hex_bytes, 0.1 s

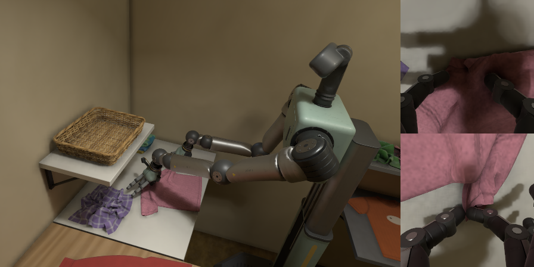R -5 1007 1210, -29 95 8, -93 -30 22, 0, tips 0 -11 143, 23 78 145, 0 6 143, -23 78 145. L -148 1011 1038, -26 96 14, 72 9 69, 40, tips 0 30 145, 23 -103 129, 0 -28 146, -23 -103 129. Base. Camera 1833, 7 53 84, 99 -13 0

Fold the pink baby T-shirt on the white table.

800800800800800800FFF8008008008008008008008008008008008007E981A75E800800800AE3800800800800800800800800800800800800800800800
